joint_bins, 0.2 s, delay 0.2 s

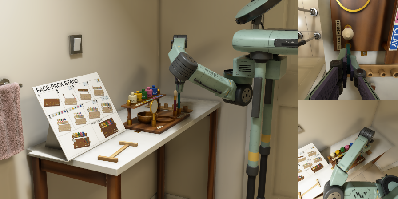R joints -66 112 59 127 53 99 22, 535 -34 948, 1 -1 -100, 100 -2 1, 3. Torso joints 543. Base. Camera -208 1742 1324, 45 -87 -22, -89 -46 0

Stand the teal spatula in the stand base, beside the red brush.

128 125 133 133 133 124 127 0 128 128 128 128
